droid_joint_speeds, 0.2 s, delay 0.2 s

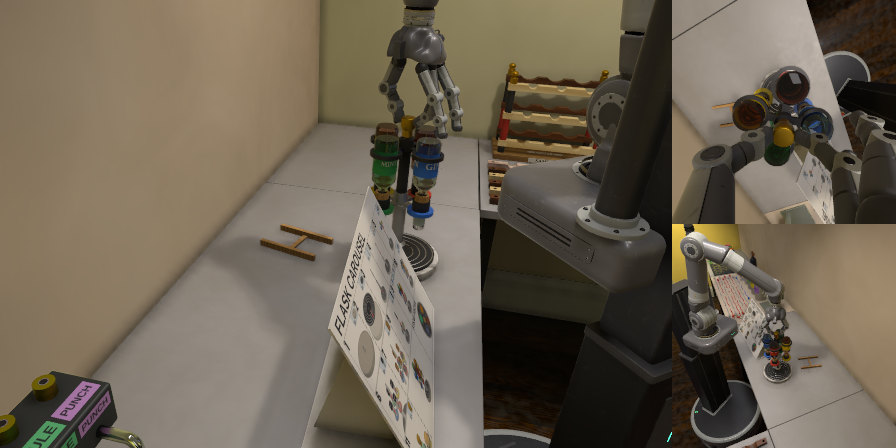R joints 0 5 27 121 -20 64 166, 429 181 354, 0 0 -100, -90 -43 0, 24, tips 0 -25 175, 30 94 176, 0 22 177, -30 95 176. Torso joints 839. Base. Camera -481 759 660, 80 -37 -47, -40 -91 3

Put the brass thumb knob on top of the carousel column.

[0.01, 0.02, 0.01, -0.01, -0.02, 0.02, -0.24, 0.84, 0.000, -0.080, 0.026, 0.000, 0.000, 0.000, 0.000, 0.113, 0.041, 0.000, 0.000, 0.000, 0.000, 0.000, 0.000, 0.00]
